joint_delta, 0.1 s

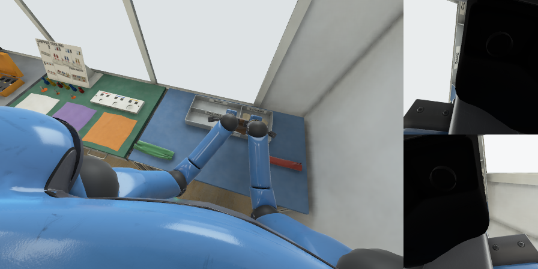R joints -17 10 102 -13 -70 -73, 624 -95 227, 70 0 -72, 72 0 70, 6. L joints -27 14 96 -19 -71 -64, 624 20 226, 70 0 -72, -72 0 -70, 7. Torso joints 808. Base. Camera 93 23 898, 49 15 -86, 29 -96 0

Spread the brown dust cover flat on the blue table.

R506501496505503496496 L497505491497501503499 B491513500
